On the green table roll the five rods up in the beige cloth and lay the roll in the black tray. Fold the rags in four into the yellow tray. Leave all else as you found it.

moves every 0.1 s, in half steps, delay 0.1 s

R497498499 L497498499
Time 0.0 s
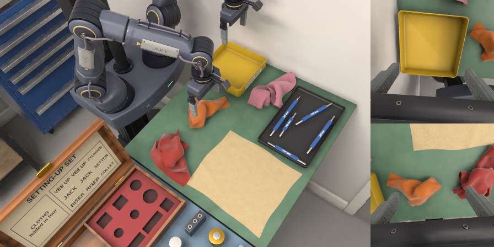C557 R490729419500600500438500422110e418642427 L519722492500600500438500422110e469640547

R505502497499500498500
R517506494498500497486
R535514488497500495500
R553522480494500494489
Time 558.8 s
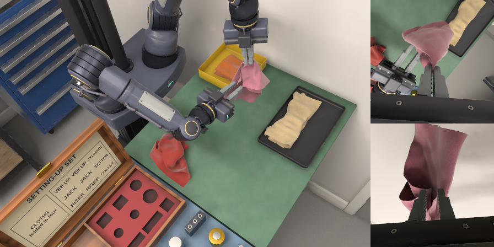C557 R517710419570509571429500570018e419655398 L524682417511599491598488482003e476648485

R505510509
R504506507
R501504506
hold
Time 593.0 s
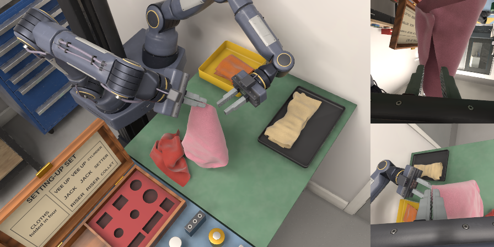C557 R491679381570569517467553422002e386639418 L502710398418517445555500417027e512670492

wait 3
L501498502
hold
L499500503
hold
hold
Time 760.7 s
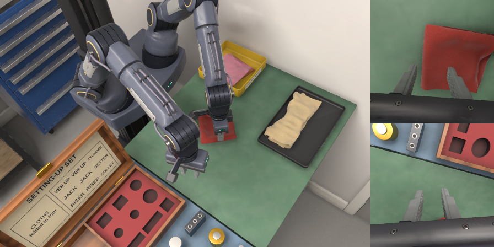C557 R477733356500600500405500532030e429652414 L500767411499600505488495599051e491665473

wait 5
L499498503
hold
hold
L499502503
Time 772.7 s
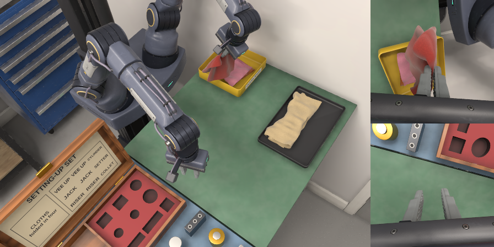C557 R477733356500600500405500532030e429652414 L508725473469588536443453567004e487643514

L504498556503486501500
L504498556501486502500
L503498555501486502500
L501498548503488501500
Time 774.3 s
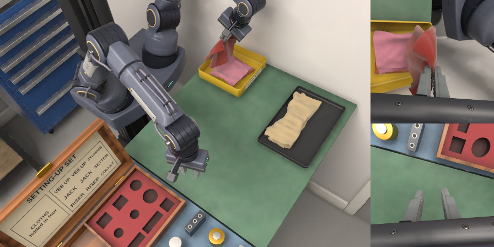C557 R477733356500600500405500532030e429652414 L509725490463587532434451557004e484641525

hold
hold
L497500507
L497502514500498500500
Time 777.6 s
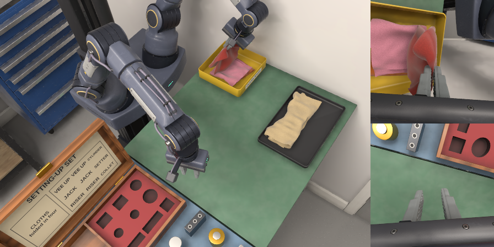C557 R477733356500600500405500532030e429652414 L513741496461587530431451554004e489644522

L504508495
L506510494e507504481
L507512496
L508514493
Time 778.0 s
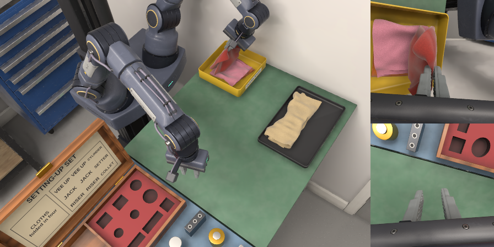C557 R477733356500600500405500532030e429652414 L514743495461587530432451554004e491645519

L509516492
L509516492
L508512493
L508510493
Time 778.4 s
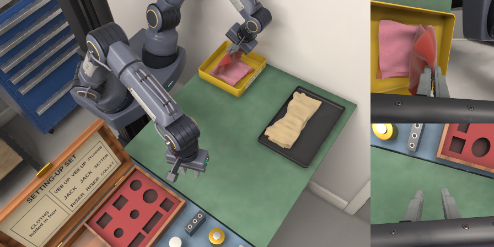C557 R477733356500600500405500532030e429652414 L516746493461587530432451554004e493646517

L506508494
hold
L500502500
hold
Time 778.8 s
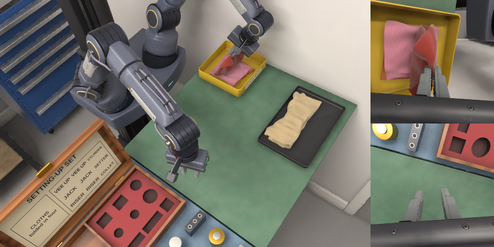C557 R477733356500600500405500532030e429652414 L517748492461587530432451554004e495647515

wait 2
L500500500
L502502499
L504508495
L508512493
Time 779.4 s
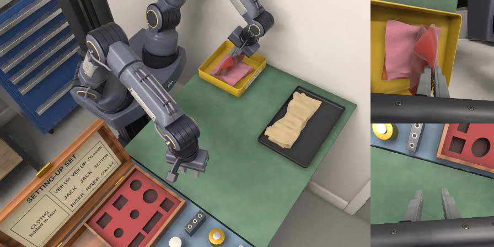C557 R477733356500600500405500532030e429652414 L518749492461587530432451554004e495648515

L509514492
L509514492
L509514492498500497500
L509514492497500495500
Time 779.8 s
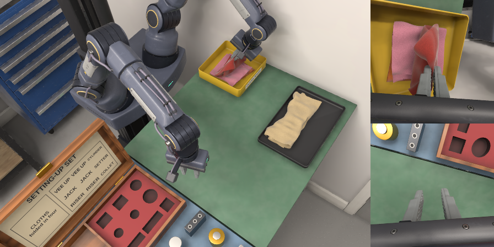C557 R477733356500600500405500532030e429652414 L520752490462588530431452554004e498650512

L508516493497500495500
L508518493496500493500
L508516493495500491500
L506516494493500492500
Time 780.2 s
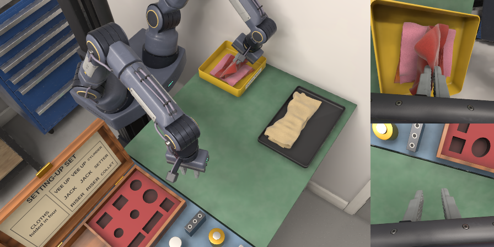C557 R477733356500600500405500532030e429652414 L522755488465590528430455555004e499650511

L505516497492500491500
L505516497492500491500
L503514498491500489500
L502512496492500491500
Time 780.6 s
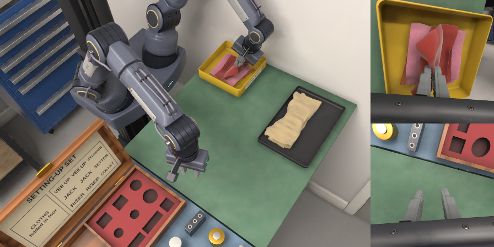C557 R477733356500600500405500532030e429652414 L524759487472593522427464558004e498650512

L502508499495500491500
L502506499497500495500
L498502501498500497500
L498500501
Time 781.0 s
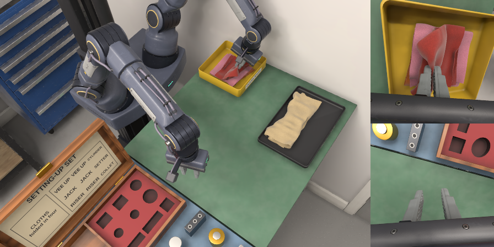C557 R477733356500600500405500532030e429652414 L524761487475595520425468559004e498650513

hold
hold
L500500500499500498500
L500502500497500495500
L501504497493500492500
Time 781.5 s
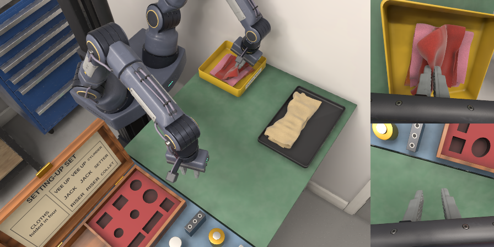C557 R477733356500600500405500532030e429652414 L524761487476595519425469559004e498649513

L504504495491500489500
L504504495491500489500
L505504497492500491505
L503502498494500494500
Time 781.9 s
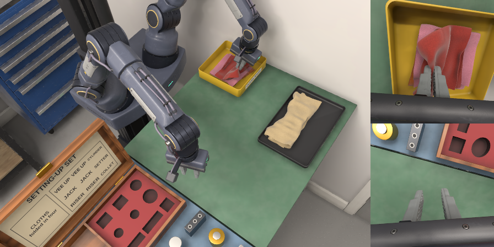C557 R477733356500600500405500532030e429652414 L525762486483598514423478560004e496648516

L503502498497500495508
hold
L502500499499500498505
L502498499
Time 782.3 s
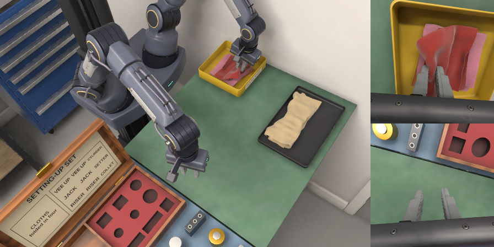C557 R477733356500600500405500532030e429652414 L526763485486598512423481561017e496648516

L501498497499500498506
L501498497
L502498499499500498505
L502498499
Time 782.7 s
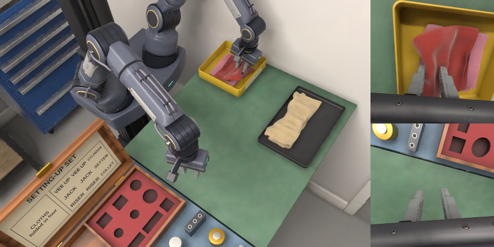C557 R477733356500600500405500532030e429652414 L527763485486598511423482561028e496648516

L502500499
L501500497499500498500
L502498499499500498506
L500498500
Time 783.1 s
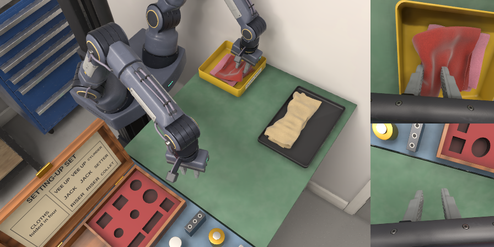C557 R477733356500600500405500532030e429652414 L527763484487599511423483561028e496648516

L500498500
hold
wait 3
L500498500499500498500
L502498499
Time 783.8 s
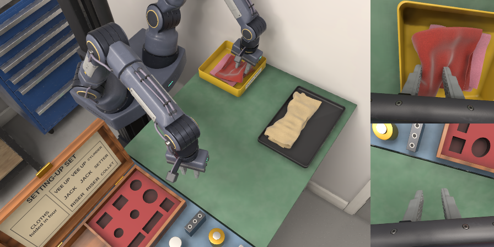C557 R477733356500600500405500532030e429652414 L528763484487599510422484561034e496648516

L502496499498500497500
L502496496
L502496496496500498503
L502494496
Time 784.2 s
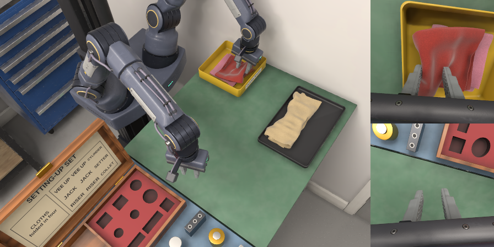C557 R477733356500600500405500532030e429652414 L528762483489599509422486561034e495648516

L502490499499500498500
L503484498499500498500
L503480498498500497500
L502476496
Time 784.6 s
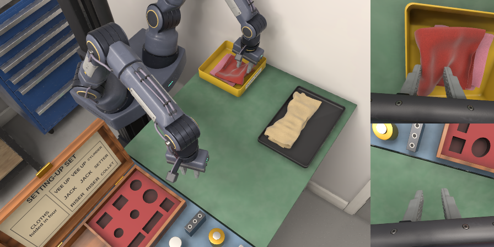C557 R477733356500600500405500532030e429652414 L529760483490599508422487561037e495647517

L502474496499500498500
L503470493499500498500
L504464491498500497500
L503456489497500495500
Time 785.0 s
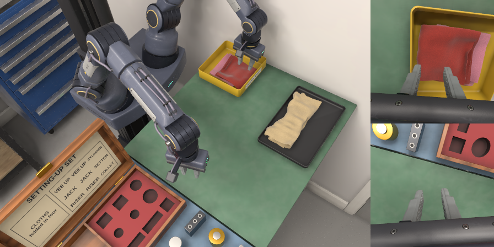C557 R477733356500600500405500532030e429652414 L531754481492599506422490561037e492645520

L503448486495500496500
L505446478495500496500
L506450468497500495500
L509454457498500497500
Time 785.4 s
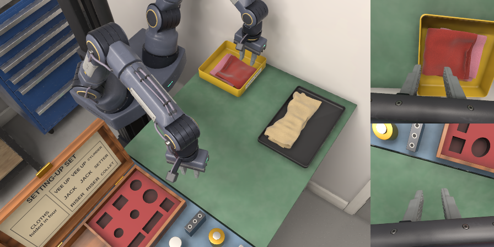C557 R477733356500600500405500532030e429652414 L532744478495600504422494562037e488643522

L510456447498500497500
L513460441498500497500
L514460438497500495500
L515462440
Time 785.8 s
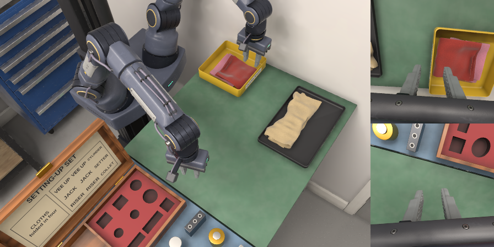C557 R477733356500600500405500532030e429652414 L534736466498600502421497562037e488643519

L513464443496500498500
L508472455
L504482472
L502490487499500498500
